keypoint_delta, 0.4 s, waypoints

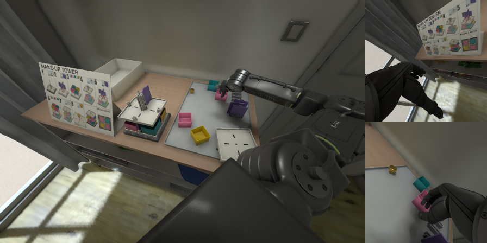R 223 419 570, -1 99 16, 9 -16 98, 14, tips 13 26 105, 20 53 105, 5 53 105, -8 34 56, -18 33 50. L -486 279 115, 0 100 0, 61 0 -79, 81, tips 13 10 103, 18 -89 104, 3 -90 105, -11 -90 102, -24 -88 86. Base. Head -38 49. Camera 527, 0 75 66, 100 0 0

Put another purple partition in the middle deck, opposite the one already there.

R599489471506500496528501491t500499500i500500500m500500500r500500500l500500500 L500500500500500500500500500 B500500500 E500500
